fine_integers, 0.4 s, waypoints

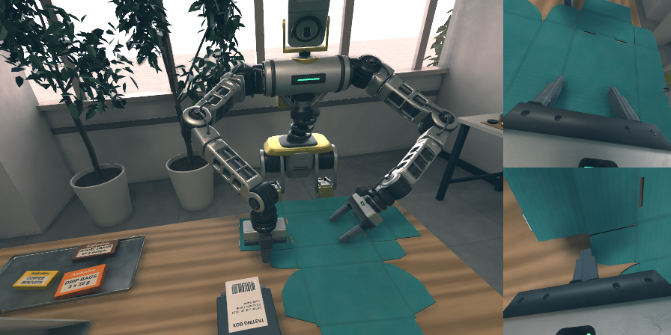R 496 -195 12, 0 0 -100, -2 100 0, 0. L 406 43 18, 1 -74 -67, -100 -1 0, 82. Base. Camera 1007 -224 584, -88 1 -48, 4 100 -6
49580,-19514,1203,236,-31405,-10,0,40625,4261,1817,17353,-17173,7769,8248,0,0,0

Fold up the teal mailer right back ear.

49583,-18871,2602,242,-31387,-41,0,40470,4461,954,17454,-17328,7642,8251,-2,1,0
